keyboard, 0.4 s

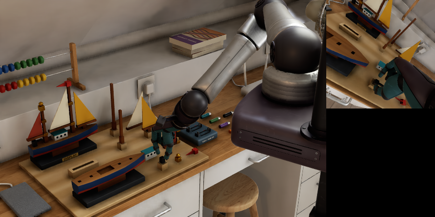R -10 822 1335, -4 100 -4, -65 0 76, 14, tips 15 26 124, 15 66 125, 6 43 75, -10 40 66, -21 39 60. Base. Camera 891, 0 45 90, 100 1 0

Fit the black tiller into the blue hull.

> f11 x2 middle 0 0 -1 ring 0 0 -1
